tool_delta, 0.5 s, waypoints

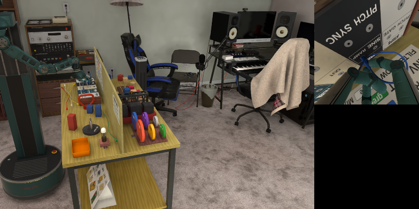R -588 886 2192, 51 72 46, 43 -68 59, 21, tips 0 29 105, 13 7 146, -11 6 146. Base. Camera 1792, 1 45 89, 100 -3 0

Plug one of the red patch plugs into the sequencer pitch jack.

R500500501500500500508t500500499i503503502m494504504 B500500500
